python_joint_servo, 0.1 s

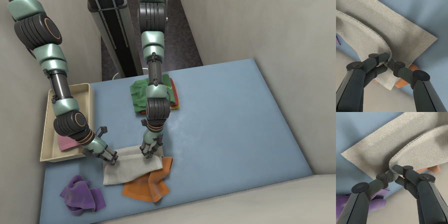R joints 44 -10 31 5 -46 -63, 712 -71 70, 45 24 -86, 31 86 40, 0, tips 0 -4 144, 12 9 146, -12 11 146. L joints 44 -8 32 8 -50 -66, 713 105 71, 43 -23 -87, -32 87 -38, 0, tips 0 -1 143, 12 -13 147, -12 -16 144. Torso joints 801. Base. Camera 838 150 760, -39 8 -92, 20 98 0
right.servo_j([0.767, -0.183, 0.533, 0.091, -0.809, -1.102])
right.gripper.move(0.000)
right.move_thumb(0.000, -0.004, 0.144)
right.move_index(0.012, 0.009, 0.146)
right.move_middle(-0.012, 0.011, 0.146)
left.servo_j([0.763, -0.131, 0.566, 0.141, -0.868, -1.152])
left.gripper.move(0.000)
left.move_thumb(0.000, -0.001, 0.143)
left.move_index(0.012, -0.013, 0.147)
left.move_middle(-0.012, -0.016, 0.144)
torso.move(0.801)
base.move(0.000, 0.000, 0.000)

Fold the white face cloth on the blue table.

right.servo_j([0.760, -0.183, 0.519, 0.090, -0.835, -1.099])
right.move_thumb(0.000, 0.023, 0.127)
right.move_index(0.012, -0.012, 0.135)
right.move_middle(-0.012, -0.010, 0.136)
left.servo_j([0.735, -0.132, 0.583, 0.136, -0.893, -1.151])
left.gripper.move(0.001)
left.move_thumb(0.000, -0.023, 0.127)
left.move_index(0.012, 0.012, 0.135)
left.move_middle(-0.012, -0.001, 0.138)
